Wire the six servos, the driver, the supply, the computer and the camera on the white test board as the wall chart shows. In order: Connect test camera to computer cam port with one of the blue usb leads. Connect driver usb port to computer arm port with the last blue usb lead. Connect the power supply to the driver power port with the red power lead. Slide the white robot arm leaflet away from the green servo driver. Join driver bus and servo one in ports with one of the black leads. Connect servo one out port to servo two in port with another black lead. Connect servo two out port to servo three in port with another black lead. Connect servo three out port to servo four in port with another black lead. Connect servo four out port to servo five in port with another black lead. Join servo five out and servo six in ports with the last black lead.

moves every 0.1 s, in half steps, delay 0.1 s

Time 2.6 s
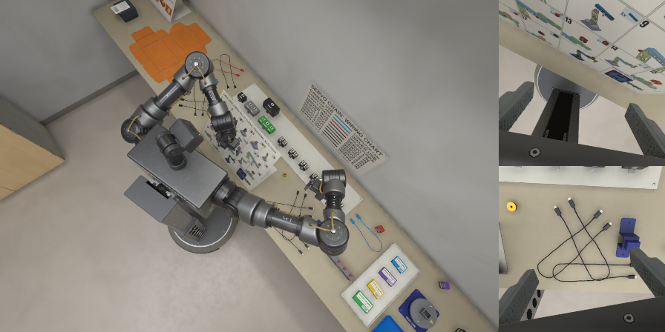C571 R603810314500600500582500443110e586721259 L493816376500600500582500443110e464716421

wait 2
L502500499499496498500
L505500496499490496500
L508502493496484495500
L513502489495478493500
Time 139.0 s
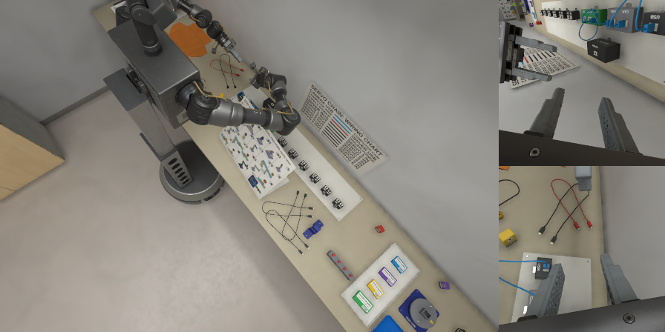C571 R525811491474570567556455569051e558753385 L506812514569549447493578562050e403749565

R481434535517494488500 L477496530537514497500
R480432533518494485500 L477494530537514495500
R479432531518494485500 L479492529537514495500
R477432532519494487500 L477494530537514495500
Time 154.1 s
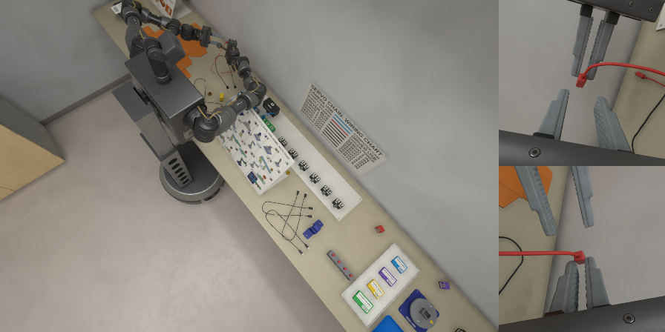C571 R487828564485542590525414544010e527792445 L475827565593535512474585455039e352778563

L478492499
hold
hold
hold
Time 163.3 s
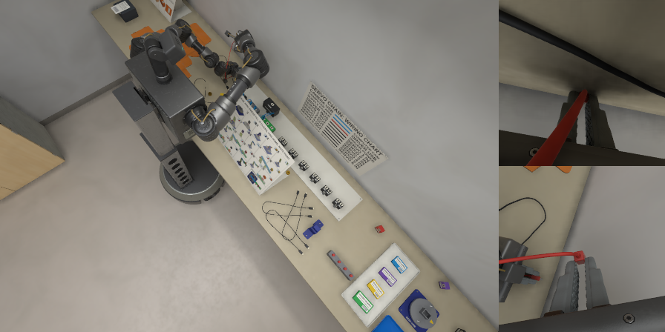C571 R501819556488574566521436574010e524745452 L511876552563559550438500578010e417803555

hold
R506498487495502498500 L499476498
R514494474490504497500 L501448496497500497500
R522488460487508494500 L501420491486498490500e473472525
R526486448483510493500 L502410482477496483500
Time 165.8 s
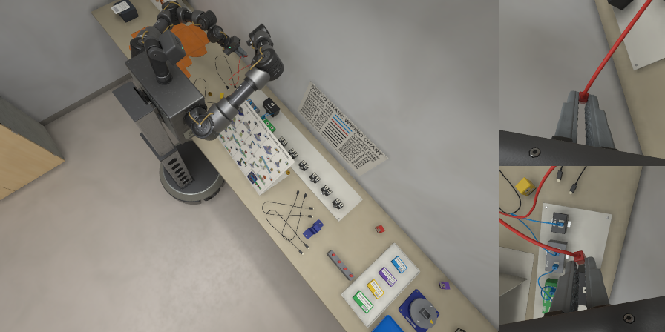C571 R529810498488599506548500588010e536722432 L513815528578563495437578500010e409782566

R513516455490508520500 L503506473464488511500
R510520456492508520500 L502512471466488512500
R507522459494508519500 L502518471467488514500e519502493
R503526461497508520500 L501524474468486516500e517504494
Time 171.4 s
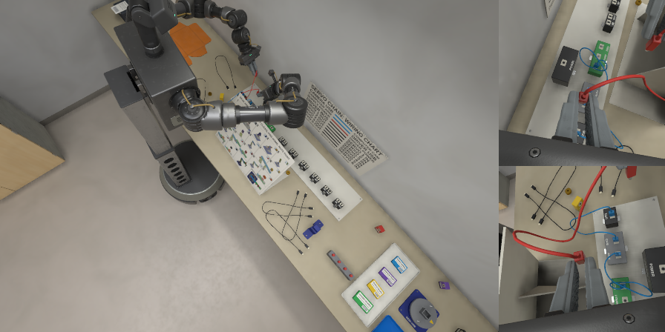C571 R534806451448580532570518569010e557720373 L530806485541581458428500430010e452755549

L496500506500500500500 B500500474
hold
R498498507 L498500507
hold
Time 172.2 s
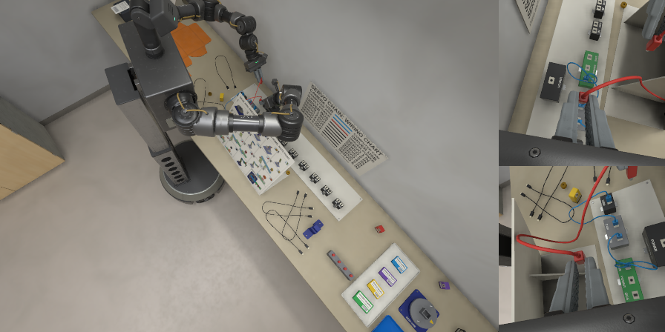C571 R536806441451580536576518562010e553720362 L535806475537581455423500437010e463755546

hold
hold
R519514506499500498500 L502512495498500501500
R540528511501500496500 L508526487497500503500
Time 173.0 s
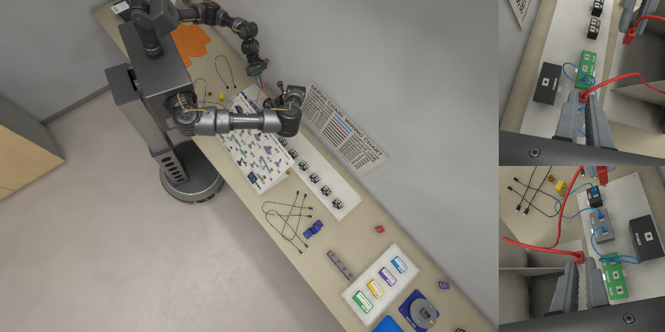C571 R547814444454581535576517563010e552724370 L538814472535581452423496437010e465759541

R525584487492502503500 L514556474
R493588469490502508500 L516556473
R460586455490502514500 L516558473503498497500
R444576450492500518500 L516556475504500494500
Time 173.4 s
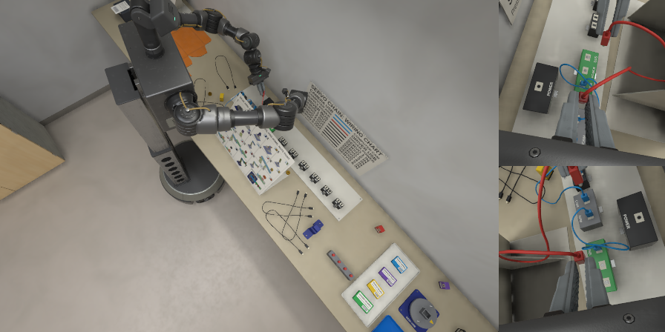C571 R553831442452582531576521561010e550735379 L541826467535581452423495436010e467765534

R439568456494500519500 L521554486504500494500
R452562468495500517500 L526548501505500496500
R483554493496500512500 L531540514503500497500
R512542515 L532532523
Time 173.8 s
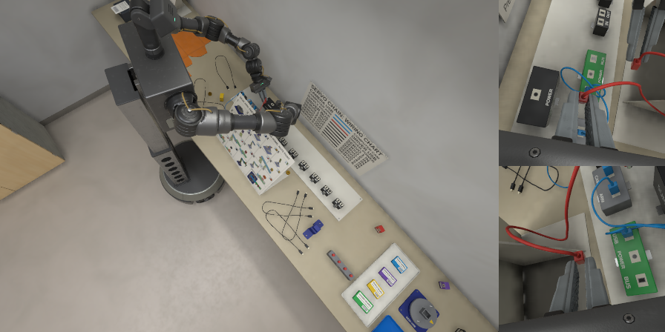C571 R542845433442577527573533560010e547747378 L545837463537581454423499436010e468770528

R524528525 L528524524
R523520522 L522518520
R516514514 L515512512
R511508507 L511508507
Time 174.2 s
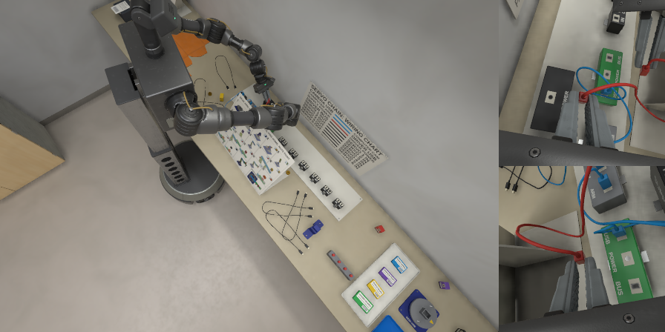C571 R546852437440575526572536560010e542754389 L551843468538581455423500436010e471770524

R505504502 L506504504
hold
hold
hold
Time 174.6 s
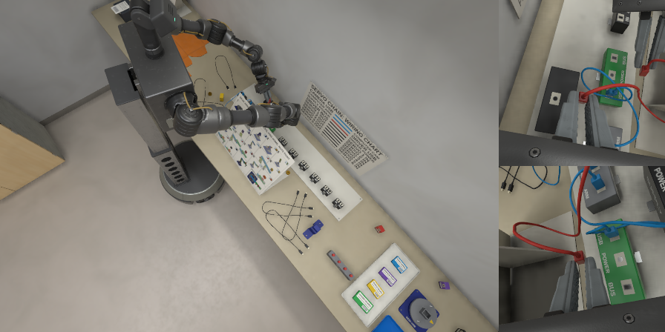C571 R547853438440576527572536560010e540756392 L553844469538581455423500436010e472770523

hold
hold
R512506504509500490500 L512504509
R523512511517500481500 L524510519
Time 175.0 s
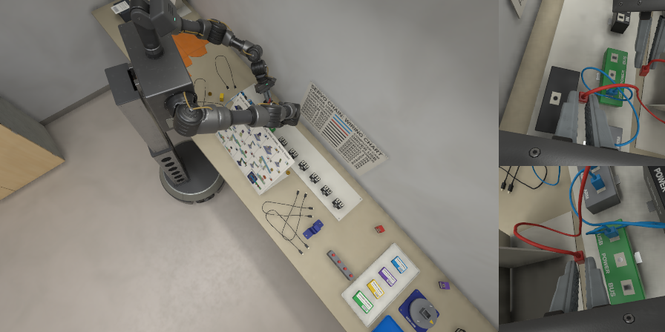C571 R547853438441576527572535560010e540756392 L553844469538581455423500436010e472770523

R528518513522500473500 L529516521
R526520514523500470500 L526520518
R523522511523502470500 L518526515
R516522509523502475500 L512528510500500500500
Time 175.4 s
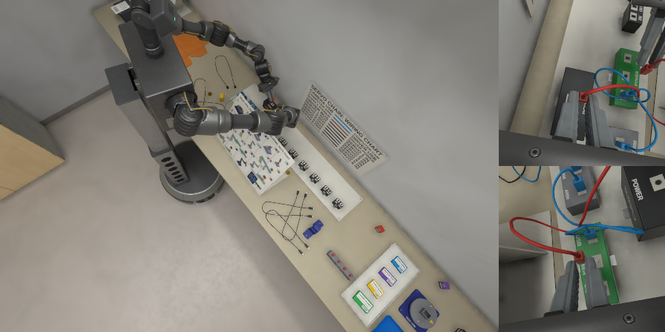C571 R552857441455580539576512564010e543756384 L558847473538581455423500436010e475768518

R509522507514502484500 L506526506
R503520503506500494500 L504522505
R501514504 L503518501
R500512500 L501514502
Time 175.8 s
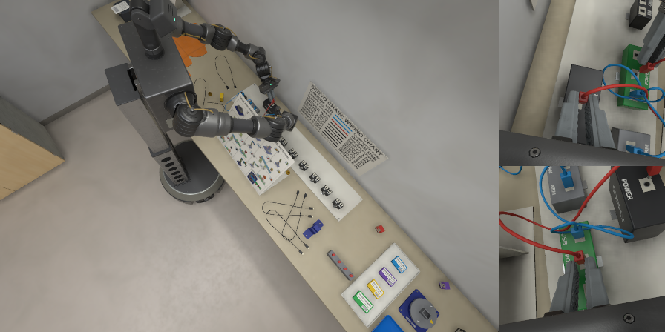C571 R554861442463581546577500564010e543759378 L560852474538581455423500436010e478768513

R500508500 L500508500
R499506498 L498506501
R499506498 L498506501
R500508500 L500508500
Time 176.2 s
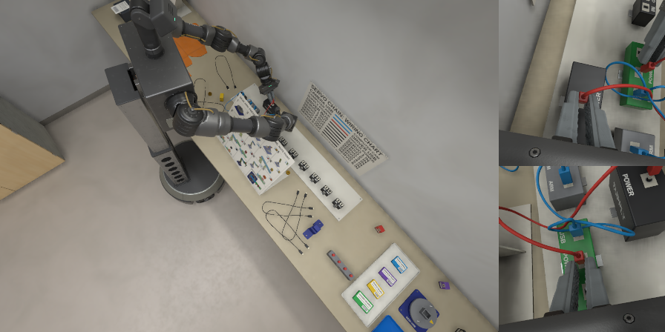C571 R554863442462581546577500564010e542761379 L560854474537581455423500436010e479769510

R500508500 L500508500
R500508500 L499508498
hold
L499504498501500502500
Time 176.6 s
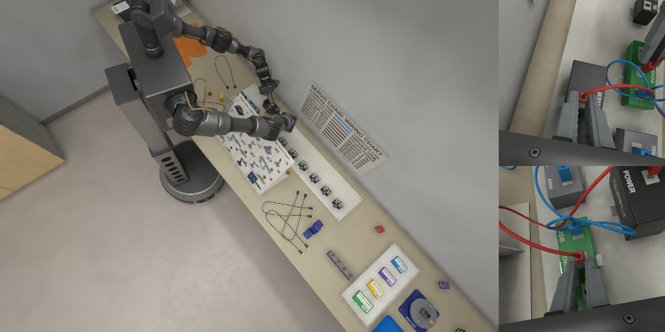C571 R554864442462581546577500564010e541762380 L560856475538581454423500436010e479769509

R500502500
hold
hold
R500506500 L499506498
R500510500 L499510498
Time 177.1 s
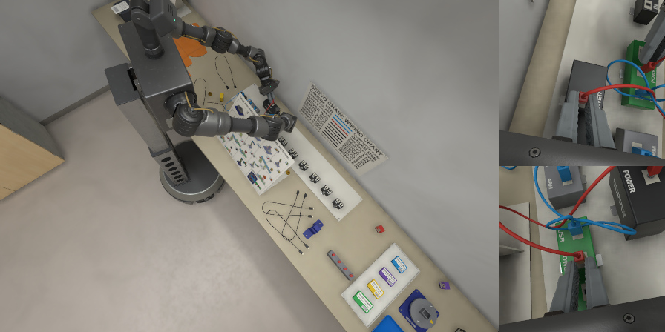C571 R554864442462581546577500564010e541762380 L560856475537581455423500436010e479769508

R500514500 L499512498
R500514500 L499516498
R500516500 L499516498
R500516500 L499516498
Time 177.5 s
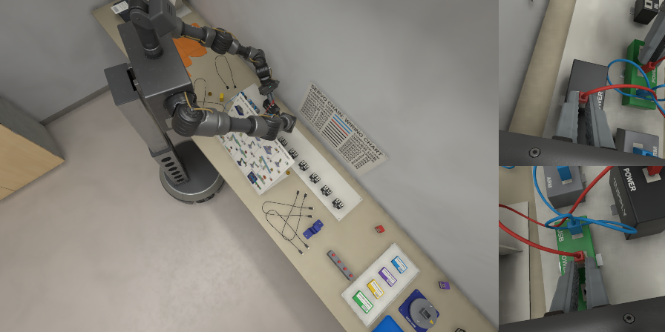C571 R554865442462580546577499564010e540764381 L560856475538581455423500436010e480769506

L499512498
R500512500 L499512498
hold
hold
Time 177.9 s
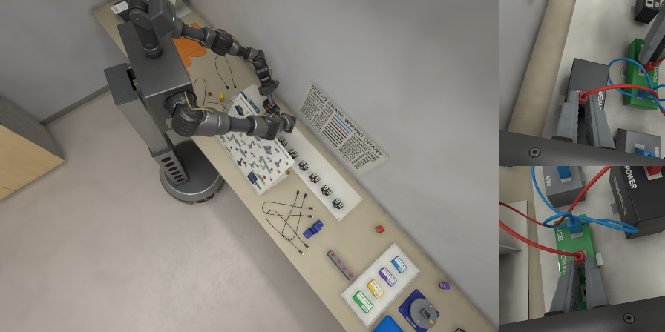C571 R554866442462580546577499564010e539765382 L560857475538581454423500436010e480769505

R500508500 L499508498
R500504500 L500504500
R500500500500500500500 L500500500500500500500
R500498500 L500498500
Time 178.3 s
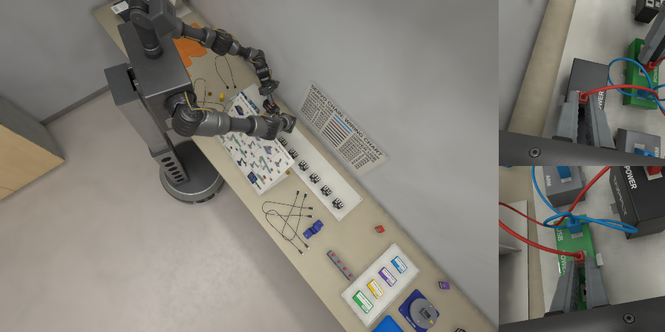C571 R554866442462580546577500564010e539764382 L560857475538581455423500436010e480769505

hold
hold
hold
hold
hold
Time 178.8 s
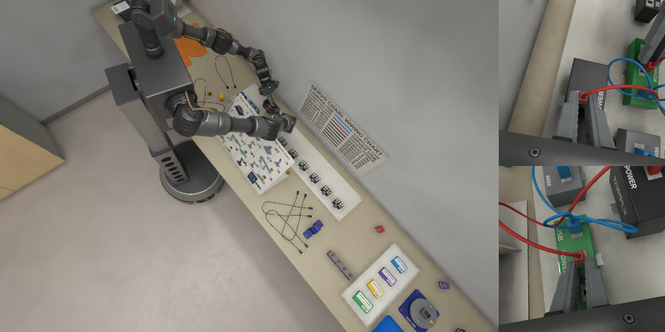C571 R554866442462580546577500564010e540764381 L560857475538581455423500436010e479769507

R500500500502500499515 L500500500500500500515
R500500500502500499511 L500502500500500500511
hold
hold
R501498497 L498500501
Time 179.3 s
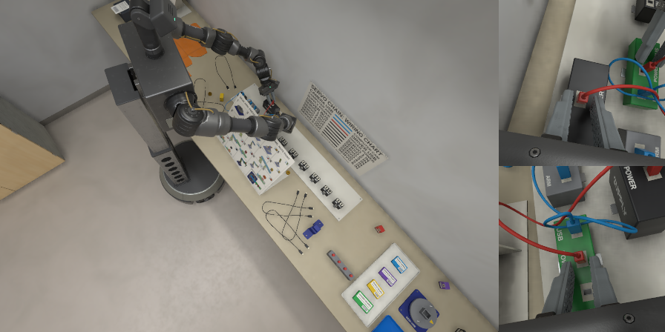C571 R554866442463580547577499564021e540764381 L560857475537581455423500436025e480769506

R505480492 L496494501
R512456485 L493486505
R517426477498500501500e539430454 L493474509
R516406469497500503500 L491466512
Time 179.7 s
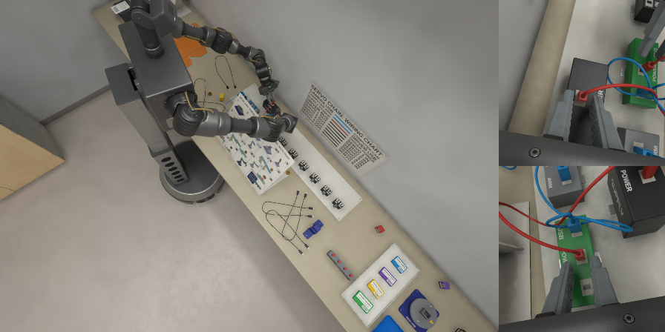C571 R556862440463580547577499564021e542761378 L559856475537581455423500436021e479769509

R513392470495500504500 L488458515
R503388473496500506500 L483454517498500501500
R498386477494500506500 L476454515496500501500
R496386476492500507500 L465458515492500503500e471490561
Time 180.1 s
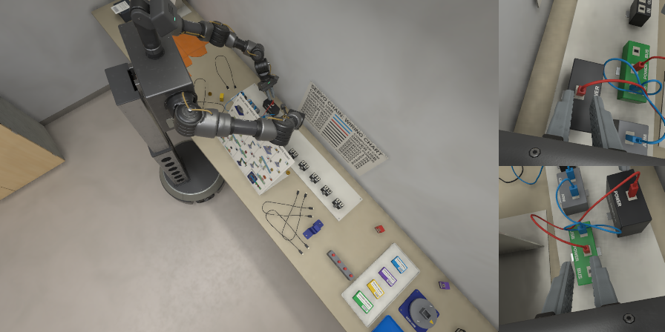C571 R558842435462581545577502563021e550743366 L557848478538581455423500436021e474768520

R496388476492500507500 L450466514489502506500e462496560
R495390474492500507500 L441472519488502507500e454502561
R495388474492500507500e504416471 L437474525488500507500e448504561
R495388474491500510539 L438472533491500503540
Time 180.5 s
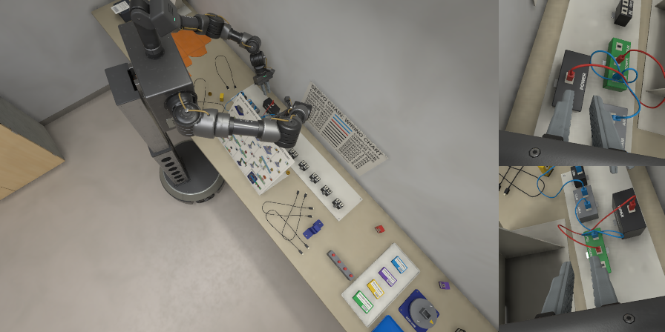C571 R558819430459581541578508562021e552727357 L548841481535579450423494437021e467768532

R496388472491500510500 L442470540494502502540
R495390470491500510500 L444472546496502499540
R495388463489500510500 L447472549497500499540
R493392458487500511500 L448474551501500497500
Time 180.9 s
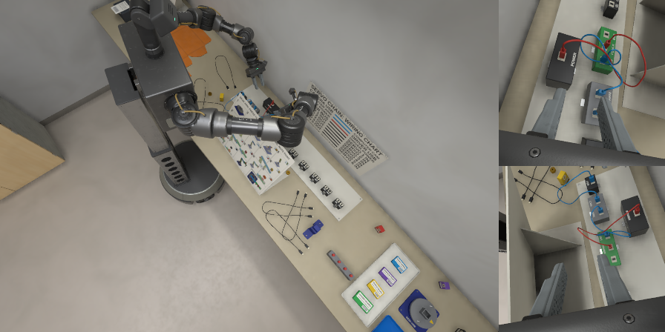C571 R557797424455581536577516561045e552711352 L536835489534577446423490437046e456767544

R492398448484500514500e485422493 L451472554504500499500
R491418435479502518500 L452474556506500498500
R491466422473502520500 L455476557508500497500
R490520419473502520500e504506518 L455480557509502497500
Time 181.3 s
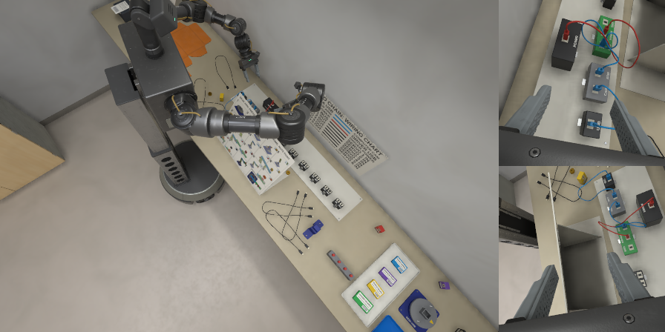C571 R556777414448581528576529558060e549696349 L526829499535578448423493437072e444764554

R492554431477500519500e512534521 L461484550508502497500
R494564449484500514500e512540521 L469486543508500497500
R497552467489500510500 L479490529506500498500
R496538478491500505500 L484492521504500499500
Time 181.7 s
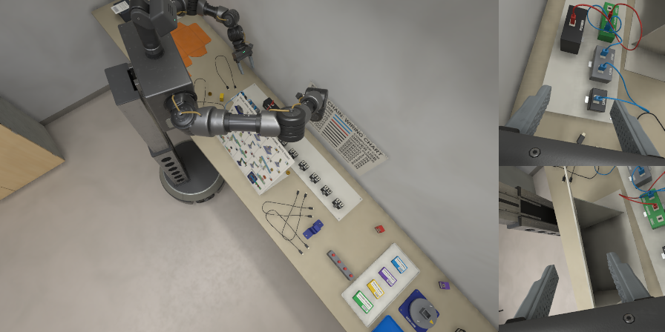C571 R554784400439577517572546552060e550700352 L518826510537580453423498437072e434760561

R498518488 L489494510502500499500
R499506496498500501500
R500500500 L500500500
hold
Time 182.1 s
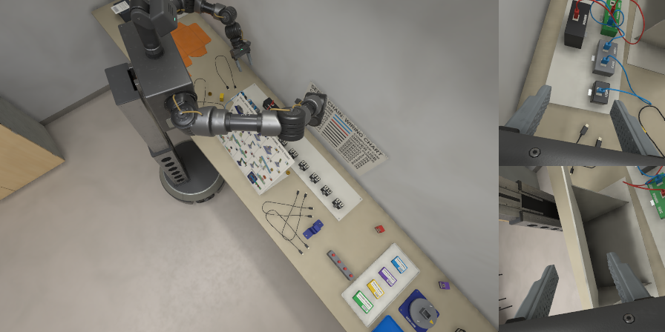C571 R554789397437576514571550550060e551703354 L515825513538581454423500436072e431759563

hold
hold
R482518502500500500474
R464536507
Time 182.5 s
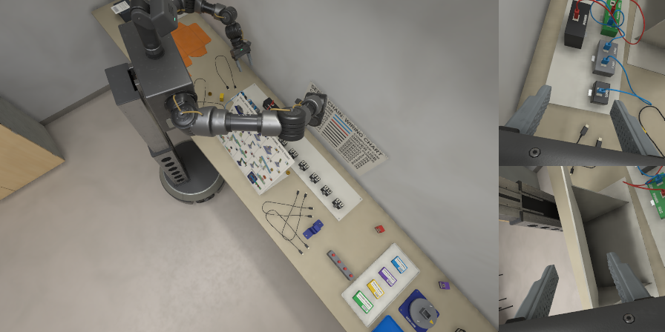C571 R554789397436576514571550550060e551703354 L516825513537581454423500437072e432759563

R453548506
R456546507
R458544507
R462540507
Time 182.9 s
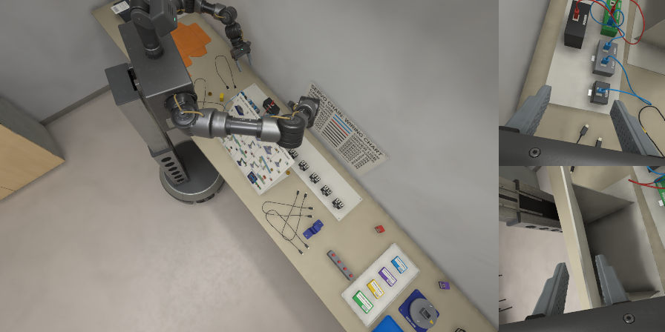C571 R546797398436576514571550550034e551709349 L515825513537581454423500437072e432759563

R468532505
R478522504
R485514501
R494508500
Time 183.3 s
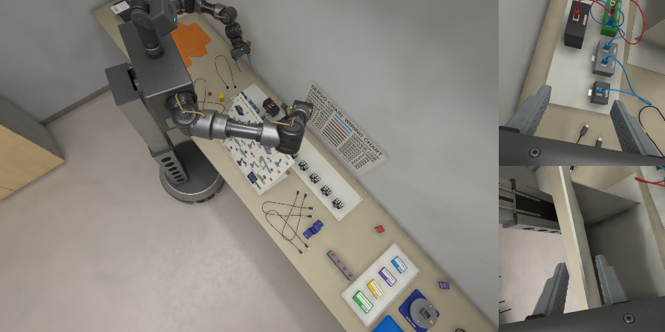C571 R539804400436576514571550550034e551715346 L515825513537581454423500437072e432759563

hold
hold
R498500501500500500466
hold
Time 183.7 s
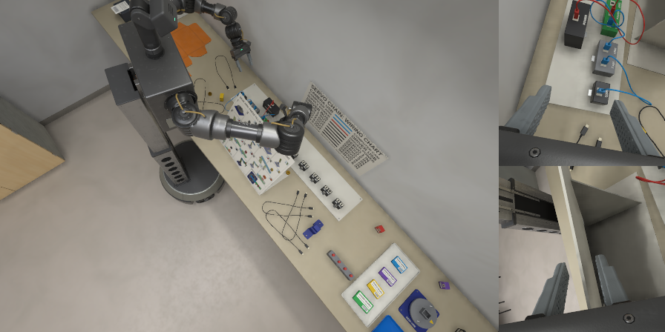C571 R539805400436576514571550550034e551716346 L515825513537581454423500437072e432759563

hold
hold
hold
R500498500
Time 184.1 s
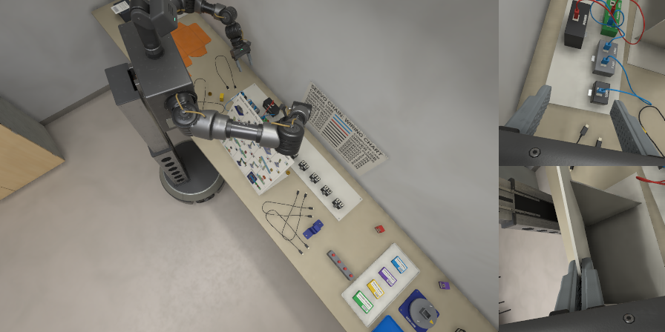C571 R538805400436576514571550550003e551716346 L515825513537581454423500437072e432759563

hold
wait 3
R500496500
hold
hold
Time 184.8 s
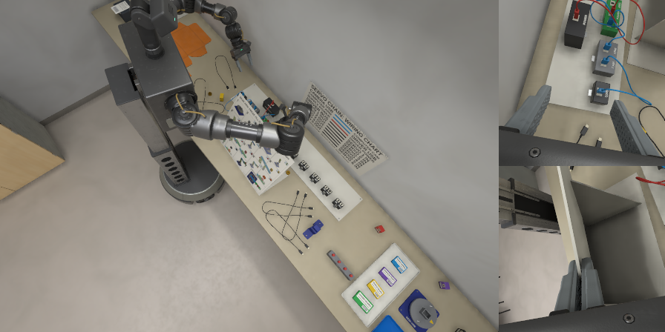C571 R538805400437576514571550550003e551716346 L516825513537581454423500437072e432759563

hold
R496498501
R492498503
R486498503498498501500
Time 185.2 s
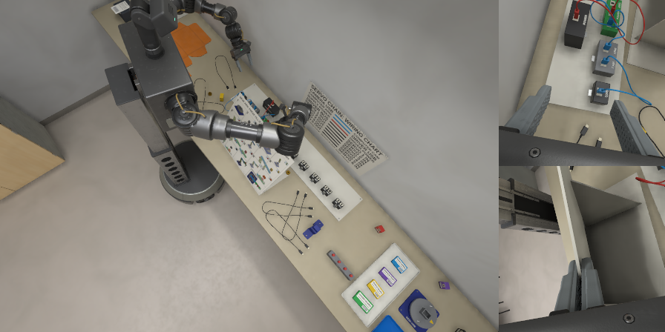C571 R538805400437576514571550550003e551716345 L516825513537581454423500437072e432759563

R482498504
R475498507498498501500
R471498508498496501500
R467498510
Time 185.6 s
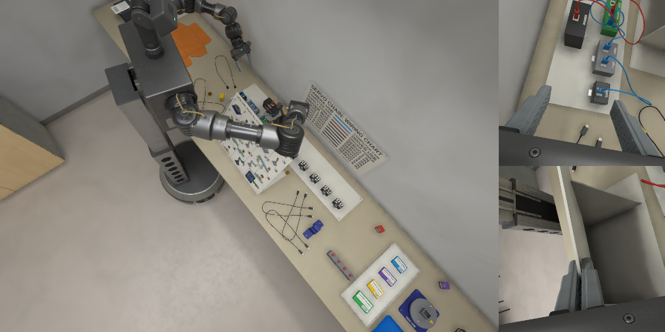C571 R534805401437576513570549551003e551716345 L516825513537581454423500437072e432759563

R465498510498496501500e500496506
R464498511500496500500
R464498513500494500500
R466498512
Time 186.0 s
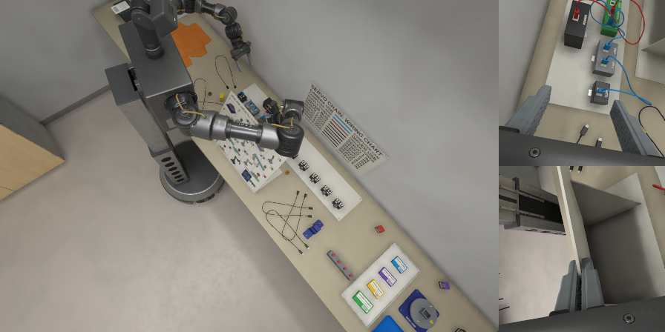C571 R527805403437576512569549553003e551716345 L516825513537581454423500437072e432759563

R470498511498496501500
R474498510498496501500
R477498508
R484498504
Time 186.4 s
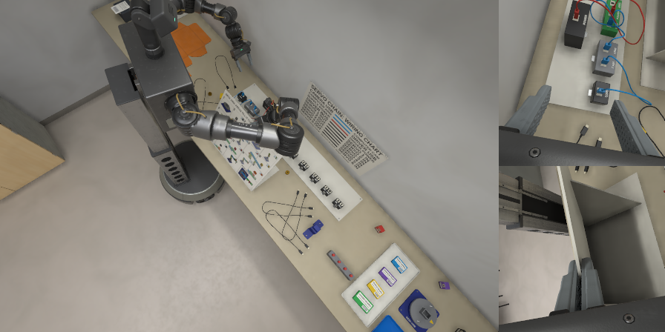C571 R521805406436576510568549555003e551717346 L515825513537581454423500437072e432759563

R490498502498498501500
hold
hold
hold
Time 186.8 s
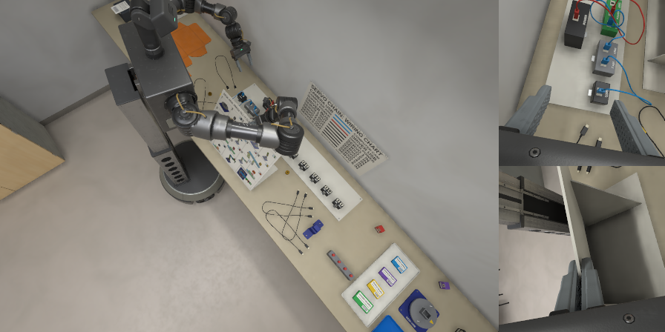C571 R520805406436576509567549555003e551718346 L515825513537581454423500437072e432759563

R500498500498500501527
hold
hold
hold
hold
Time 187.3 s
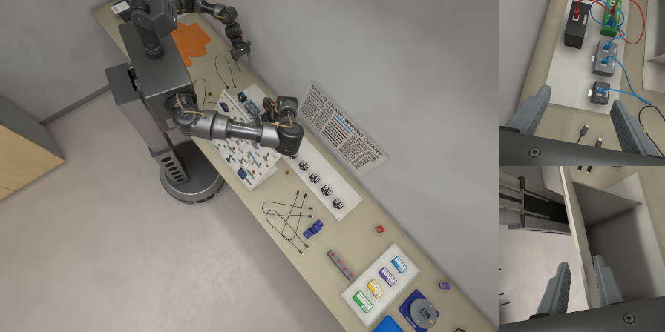C571 R520805406436576509567550555030e551717347 L515825513537581454423500437072e432759563

hold
R509490497
R526470495
R538452495
R545446494
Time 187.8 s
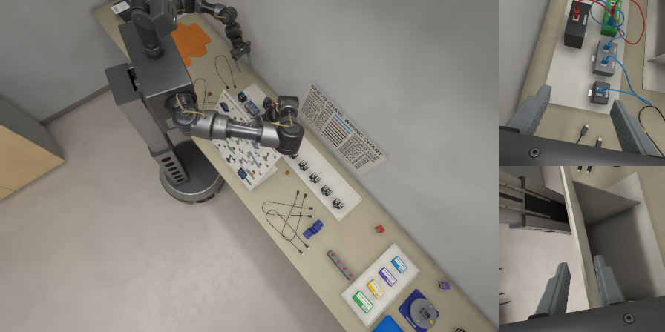C571 R522802406436576509567550555030e551716346 L515825513537581454423500437072e432759563

R545446494500500500540
R545448494500500500540
R534458494500500500540
R516478496501500502530
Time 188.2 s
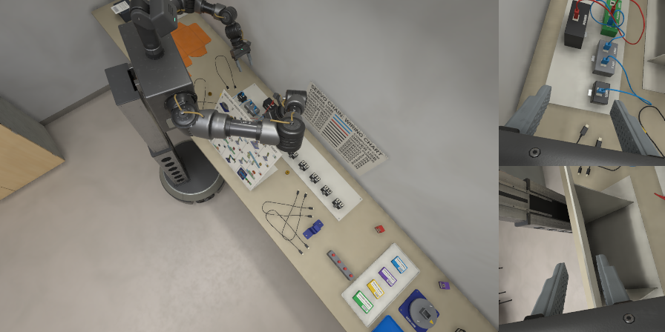C571 R531791405436576509567550555042e550708346 L515825513537581454423500437072e432759563

hold
hold
hold
hold
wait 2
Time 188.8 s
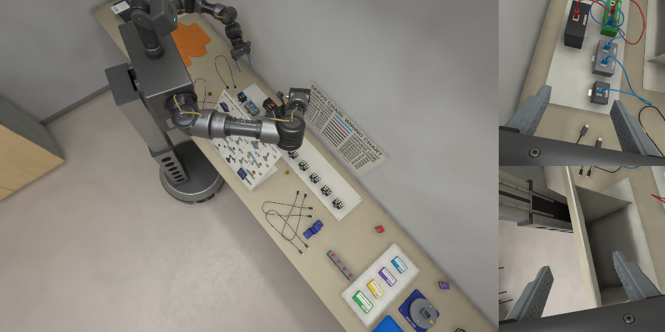C571 R533788404435576509567550555072e550706347 L515825513537581454423500437072e432759563

R500502500
hold
R500502500
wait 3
R503500509503498497500 L497504499503508497500
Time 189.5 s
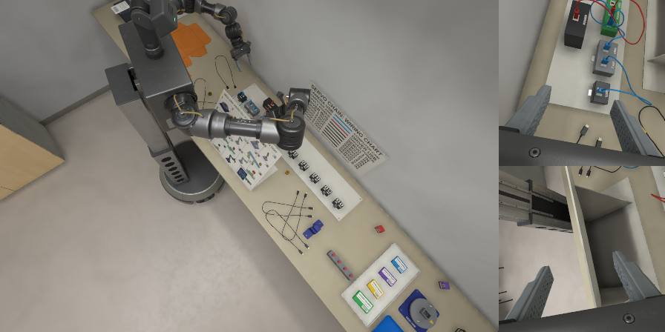C571 R533789404435576509567550555072e550706347 L515825513537581454423500437072e432759563

R508500523506498494500 L497508497506516494500
R513500536509498490500 L496512495511524490500
R516502543511498490500e502496518 L496514495514530486500
R516502545512498487500e502494516 L496516495514532484500
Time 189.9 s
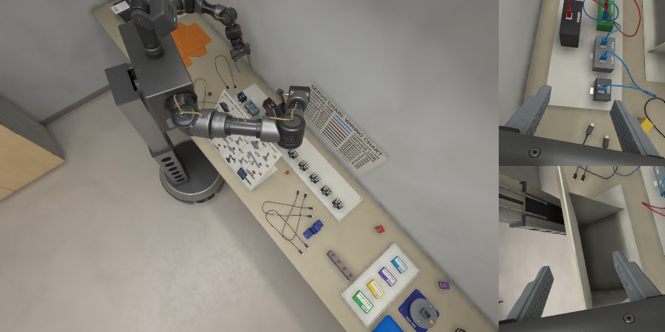C571 R535789409439578512568544558072e550706348 L515827512536581454416507447072e432759562

R516502545512498487500 L496516495514534484500
R516500545512498487500 L494518496515534484500
R514500546515498488500 L494514496515534484500
R514500546515498488500 L494516496514534486500
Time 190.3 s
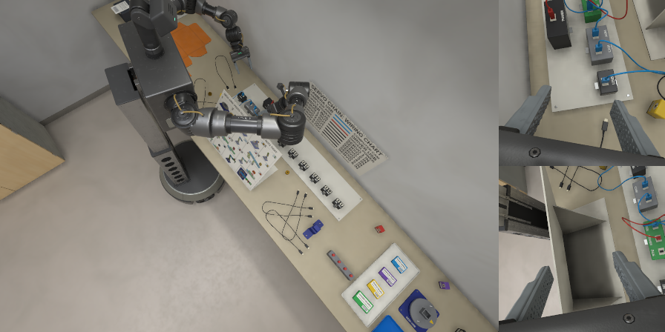C571 R539789419446582518570533563072e551706352 L514830511534582454407522470072e433759562

R514502546514498486500 L494516496514534486500
R516500545512498487500 L494516496514534484500
R514500544512498487500 L492516496514534484500
R512500545514498486500 L492516496514534484500
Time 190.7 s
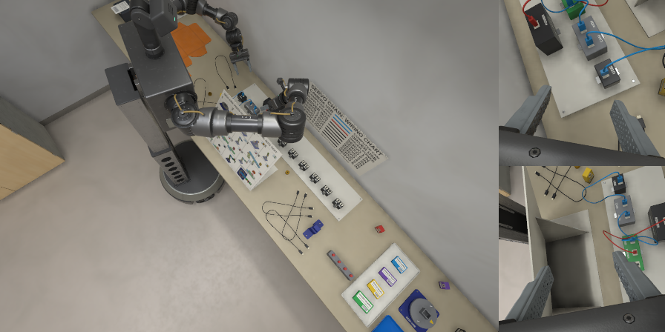C571 R542790428452584525572521567072e551706354 L513833510532583454406533495072e435759561

R510500545515498488500 L494516496514534484500
R511502543513498489500 L495516498514534484500
R511500543512498487500 L495516498512534487500
R507500542514498486500 L493516498512534487500
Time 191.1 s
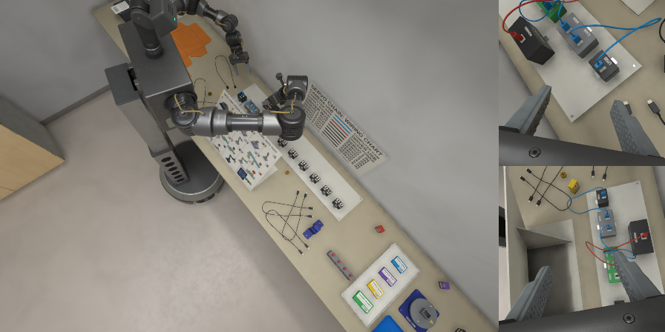C571 R544790437459585532572509569072e552708357 L512837509530584455412542521072e436759561

R505500543514496486500 L493516498512534485500
R504500541513496489500 L491516499512534485500e507492502
R504498541513498489500e502500510 L491514499512534485500
R504500539514498486500 L494514500514534484500
